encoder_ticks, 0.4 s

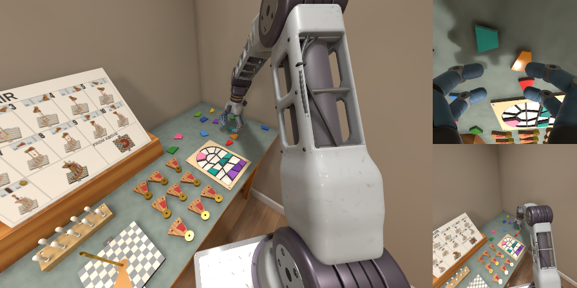R joints 6 42 89 10 56 136, 897 -27 848, -10 15 -98, -84 -54 0, 51, tips 19 -33 133, 18 33 133, -18 34 133, -18 -34 133. Torso joints 346. Base. Head -12 44. Camera 313 173 1322, 70 -15 -70, -21 -98 0
2115,2527,3065,2157,2679,3593,51,19,-33,133,18,33,133,-18,34,133,-18,-34,133,346,0,0,2048,1912,2550

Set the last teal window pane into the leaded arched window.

2124,2595,2982,2157,2689,3603,51,19,-34,133,18,33,133,-18,34,133,-18,-34,133,346,0,0,2048,1913,2550
